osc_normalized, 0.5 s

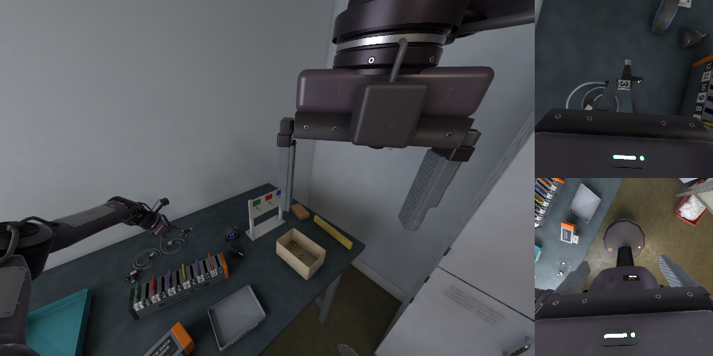R 307 -16 586, -1 -1 -100, 0 -100 1, 110. L 610 545 109, 49 -34 -81, -55 -83 1, 23. Base. Camera 144 26 700, 85 21 -48, 25 -97 0

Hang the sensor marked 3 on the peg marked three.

[-0.003, -0.001, 0.001, 0.000, 0.000, 0.000, -1.00, 0.026, -0.102, 0.544, -0.027, -0.004, 0.084, 1.00, 0.000, 0.000, 0.000]
